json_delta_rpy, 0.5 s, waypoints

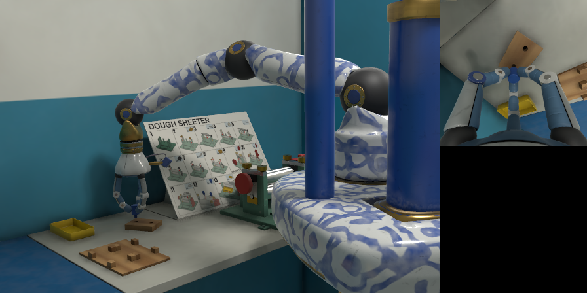R 426 479 55, 1 0 -100, -88 48 -1, 15, tips 0 -15 146, 13 7 146, -14 8 146. Base. Camera -885 474 407, 97 -17 -15, -18 -98 -3

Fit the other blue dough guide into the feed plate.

{"arm": {"position": {"x": 34.6, "y": -119.1, "z": 60.6}, "rotation": {"roll": -0.1, "pitch": 0.1, "yaw": 0.0}, "grip": 0.00, "thumb": {"thumb_x": 0.0, "thumb_y": 14.7, "thumb_z": -7.5}, "index": {"index_x": -19.0, "index_y": -11.1, "index_z": -11.4}, "middle": {"middle_x": 18.7, "middle_y": -10.4, "middle_z": -11.5}}, "base": {"forward": 0.0, "left": -0.1, "turn_left": 0.0}}
